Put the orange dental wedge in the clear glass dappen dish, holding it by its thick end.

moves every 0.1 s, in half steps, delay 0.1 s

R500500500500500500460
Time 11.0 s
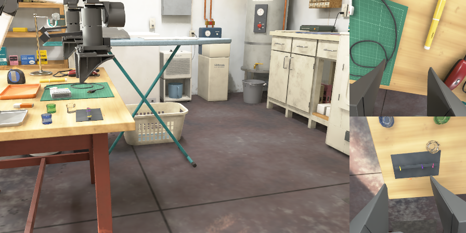C516 R430545504500600501464499593075 L376545642501600500463500593075

R508508503500490500460
R517518510500474498460
R530530515500454498460
R540540523502438498474
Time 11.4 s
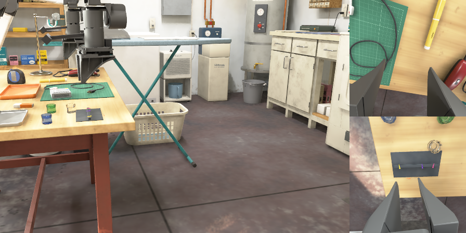C516 R432547505501600501451499587035 L376545642501600500463500593075

R546546525502430498500
R544550525502428496500
R542554523502428496500
R542560523502428496500
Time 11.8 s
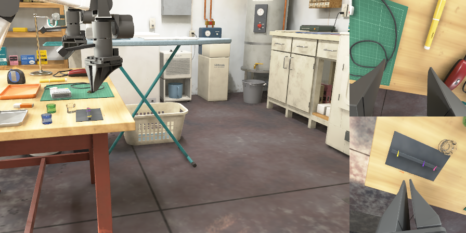C516 R440556509502600503418500557008 L376545642501600500463500593075

R534562520502430498500
R525560515502436498500
R515552510502454500500
R507540507500476500500
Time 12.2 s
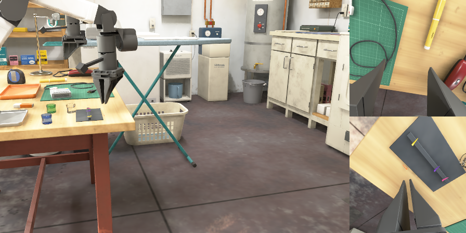C516 R446567512502600504402501520008 L376545642501600500463500593075

R504526504
R500514502
hold
R500504502
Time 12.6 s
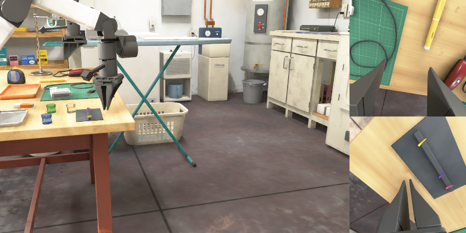C516 R446570512502600504401501517008 L376545642501600500463500593075

hold
R500508502
R500518502502498500500
R500524502
R498522502
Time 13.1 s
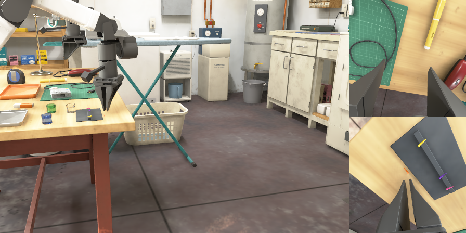C516 R446572513502600504401501517008 L376545642501600500463500593075

R496514500
R494508499
R492506499
hold
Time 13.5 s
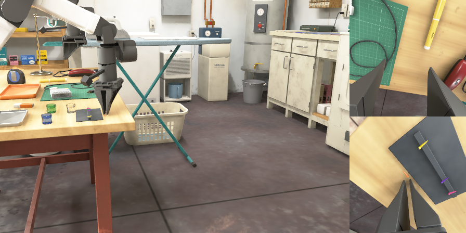C516 R446574513502600505401502517008 L376545642501600500463500593075

hold
R490502497
R491500495
R491500491
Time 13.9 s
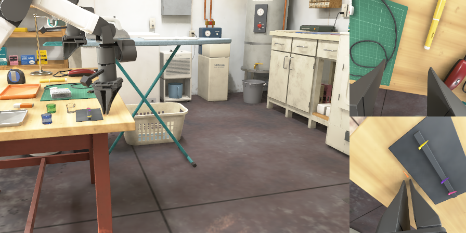C516 R446573512503600505401502516008 L376545642501600500463500593075

R491500487
R492500481
R495502475
R496506479
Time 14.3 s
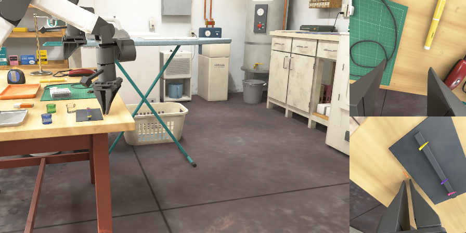C516 R446573511503600506401502516008 L376545642501600500463500593075

R496510483
R496510483
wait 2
R495504493
R496500504
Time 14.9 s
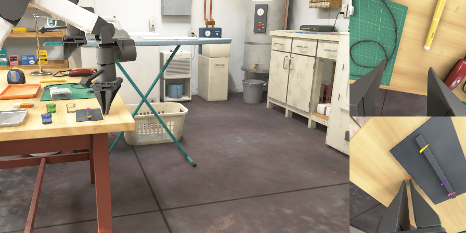C516 R446574511503600508401501517008 L376545642501600500463500593075

R495496508
R497494510
R499498506
R500506502
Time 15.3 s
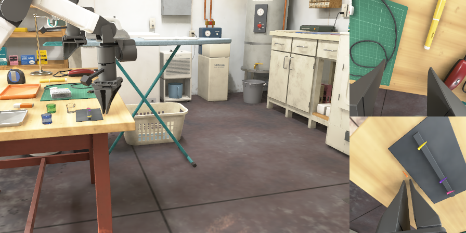C516 R445573513502600506401501516008 L376545642501600500463500593075

R500508498
R500506498498502500504
hold
hold
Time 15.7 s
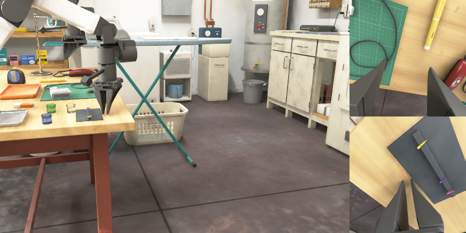C516 R445574513501600505401500516012 L376545642501600500463500593075

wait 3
R503500494
R505496491498502500500
R505496489498504500500
R504498486
hold
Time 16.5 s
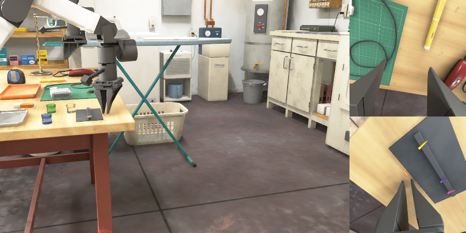C516 R446573511502600505402501518012 L376545642501600500463500593075

R501500494
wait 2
R503500494500502500500
R503500490498504500500
R503500488
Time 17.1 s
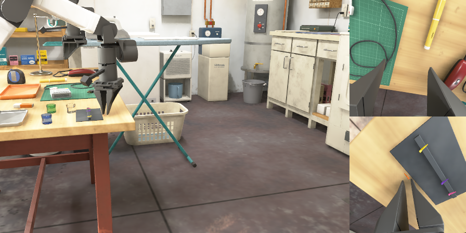C516 R446573510501600505402500519012 L376545642501600500463500593075

R503502488
R503506490500502502500
R501510494
R500508498
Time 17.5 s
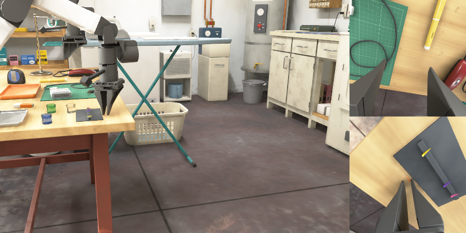C516 R447574509501600505402500520012 L376545642501600500463500593075

hold
hold
R500506498500500500494
hold
hold
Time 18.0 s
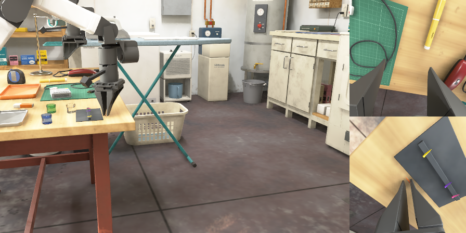C516 R447574509501600505402500520002 L376545642501600500463500593075

R498506500500500502497
R494494501502500500500
R486468502508500499504
R467448508519500496500
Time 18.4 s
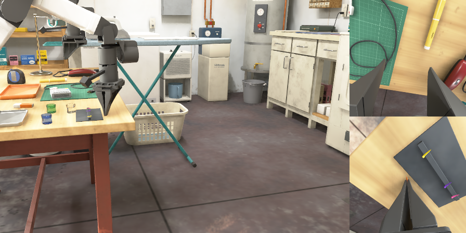C516 R446573509501600505402500520001 L376545642501600500463500593075

R444440518531500493500
R423450524539500494500
R410464528543500493500
R408482530541502492500
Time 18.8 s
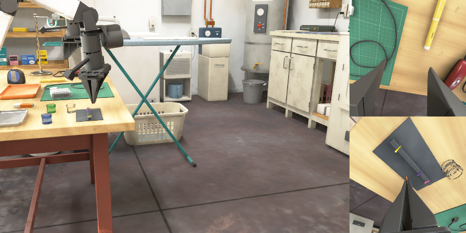C516 R433562513505596528402500520002 L376545642501600500463500593075

R410494528539502492500
R427506524531500495500
R450516519
R473516511506500499500
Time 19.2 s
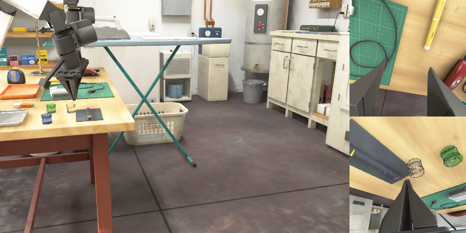C516 R419563517509588546402499520002 L376545642501600500463500593075

hold
hold
R500500502
hold
R499504506
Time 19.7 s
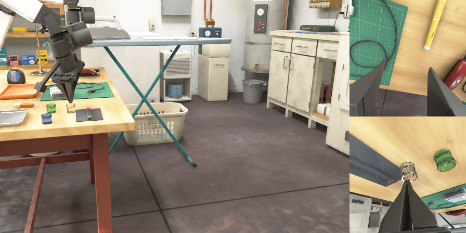C516 R418564518509588546402500520002 L376545642501600500463500593075

R496514516
R496518518
R497516512
R500510504
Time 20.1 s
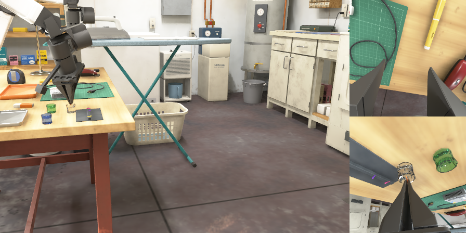C516 R417566520509588547402499520002 L376545642501600500463500593075

hold
hold
hold
R500504500500502500506
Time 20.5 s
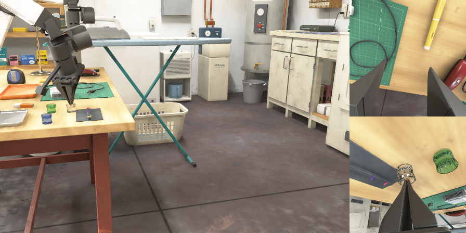C516 R417567520509588547402499520002 L376545642501600500463500593075

hold
hold
R500502498498500500500
R500490498
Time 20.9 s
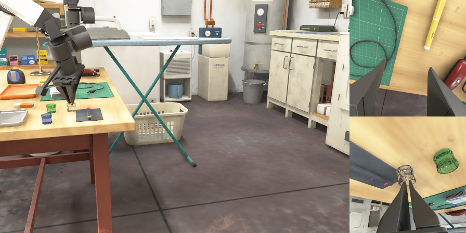C516 R417567520509588547402500520006 L376545642501600500463500593075

R500468496
R500442498492500501540
R502424500477500504540
R500420500463500506540
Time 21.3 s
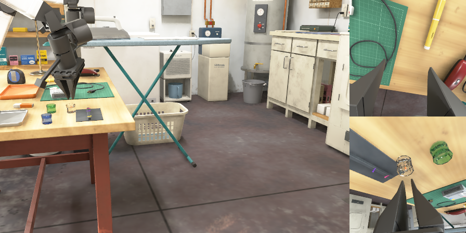C516 R417560520509589544402499520023 L376545642501600500463500593075

R498432500457500507500
R496454498465500506500
R498476498479502504500
hold
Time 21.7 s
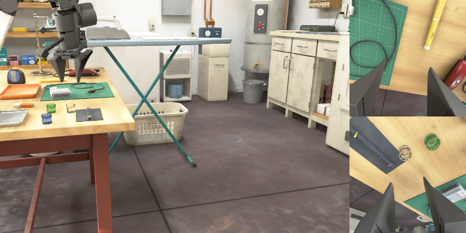C516 R417548520505597522402500520053 L376545642501600500463500593075

hold
hold
hold
hold
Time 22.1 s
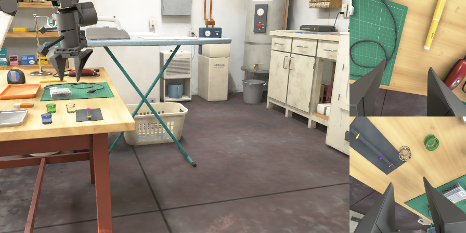C516 R417548521505598522402500520053 L376545642501600500463500593075

hold
hold
hold
hold
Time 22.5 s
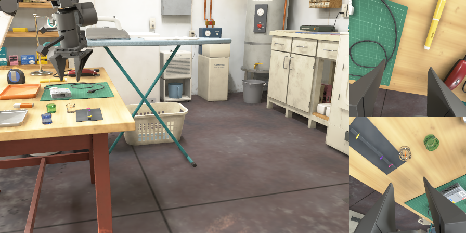C516 R417548521505598522402500520053 L376545642501600500463500593075

done
